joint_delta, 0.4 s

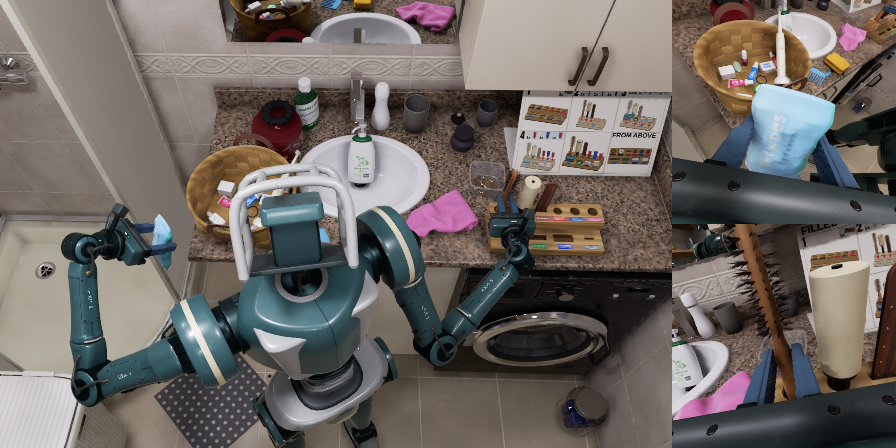R joints -32 2 88 110 -84 52 -59, 122 -652 1013, 84 -51 -18, -51 -86 0, 19. L joints 27 49 -2 119 -78 92 -34, 397 200 1131, 14 -77 -62, -98 -18 0, 61. Torso joints 465. Base. Camera -460 182 2327, 48 -25 -84, -49 -87 -2

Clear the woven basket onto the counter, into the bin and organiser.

R508495495486504499475493 L501500500500500500501498 B500500500
